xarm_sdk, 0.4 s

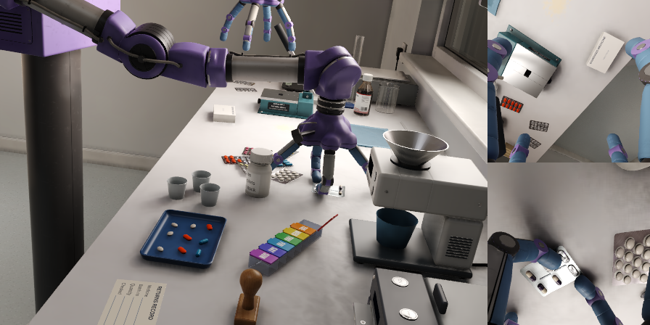R 760 -81 -1, 1 -1 -100, -34 94 -1, 31, tips 0 -26 159, 140 0 163, 0 25 159, -139 0 163. L 444 406 231, 0 0 -100, 0 -100 0, 195, tips 0 110 179, 110 0 179, 0 -110 179, -110 0 179. Camera 901 -1203 478, -26 90 -36, 95 31 9
right.set_servo_cartesian([760.1, -80.7, -1.4, -179.3, 0.1, -160.2])
right.set_gripper_position(136)
right.move_thumb(0.0, -26.3, 159.4)
right.move_index(139.5, -0.2, 163.0)
right.move_middle(0.3, 24.7, 159.3)
right.move_ring(-138.9, -0.1, 163.4)
left.set_servo_cartesian([443.7, 405.6, 230.8, 180.0, 0.0, 0.0])
left.set_gripper_position(850)
left.move_thumb(0.0, 109.8, 178.8)
left.move_index(109.9, 0.0, 178.8)
left.move_middle(0.0, -109.9, 178.8)
left.move_ring(-109.9, 0.0, 178.8)

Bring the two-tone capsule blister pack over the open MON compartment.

right.set_servo_cartesian([758.5, -81.1, -8.0, -179.3, 0.0, -160.2])
right.set_gripper_position(69)
right.move_thumb(0.0, -20.9, 158.5)
right.move_index(132.2, -0.3, 168.5)
right.move_middle(0.0, 17.3, 157.0)
right.move_ring(-130.8, -0.1, 169.6)
left.set_servo_cartesian([443.9, 405.7, 230.7, 180.0, 0.0, 0.0])
